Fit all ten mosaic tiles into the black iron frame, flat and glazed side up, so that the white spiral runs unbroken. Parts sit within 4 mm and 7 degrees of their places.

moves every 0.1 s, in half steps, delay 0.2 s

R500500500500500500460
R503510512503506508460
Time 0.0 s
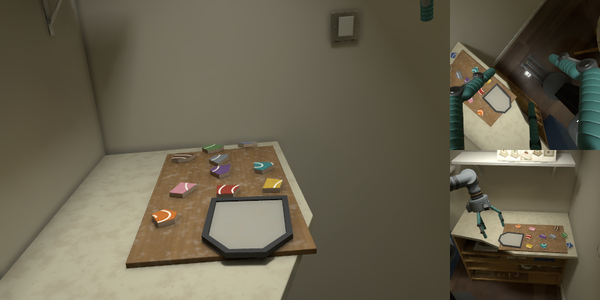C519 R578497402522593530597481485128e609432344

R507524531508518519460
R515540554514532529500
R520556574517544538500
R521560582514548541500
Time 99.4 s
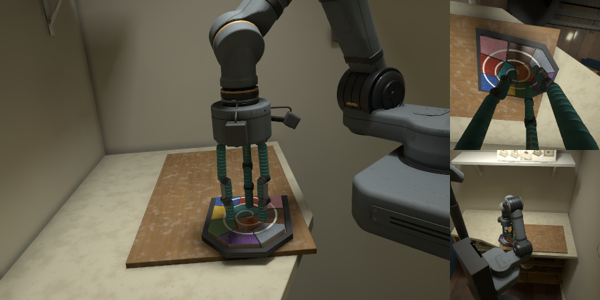C519 R503578406497600499577502437057e548472431

R484400499502500520540
R474396500502500520540
R468400501502500520540
R460420503502500520537
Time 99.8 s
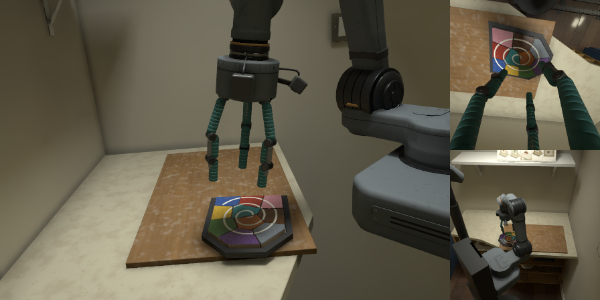C519 R499557406481598501576515437091e560468437

R456442502502500520500
R458472502502500522500
R468494501502500520500
R484502501501500512500
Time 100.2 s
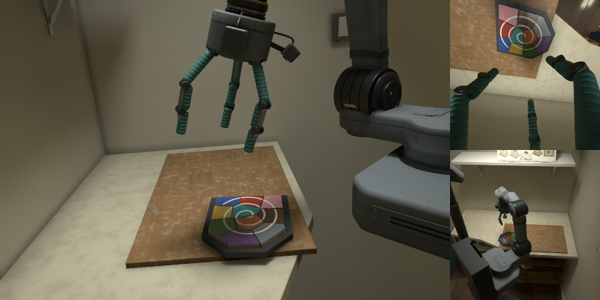C519 R491544406466594502573527437126e564468439

hold
hold
hold
hold
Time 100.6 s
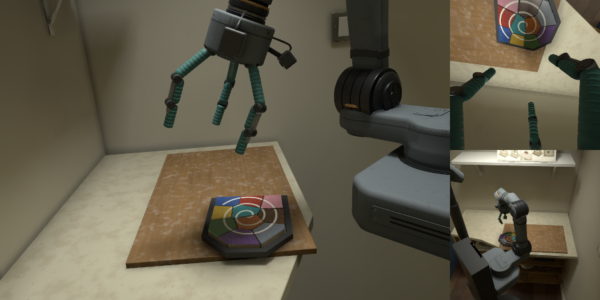C519 R489544406461592502571531437128e565468439

hold
hold
hold
hold
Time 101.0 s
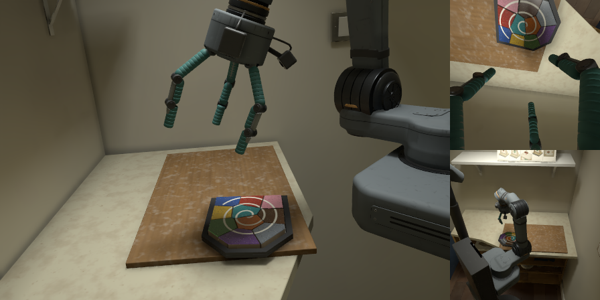C519 R489544406461592502571531437128e565468439

hold
hold
hold
hold
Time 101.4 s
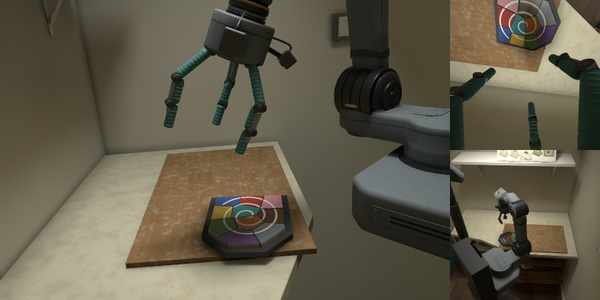C519 R489544406461592502571531437128e565468439

done
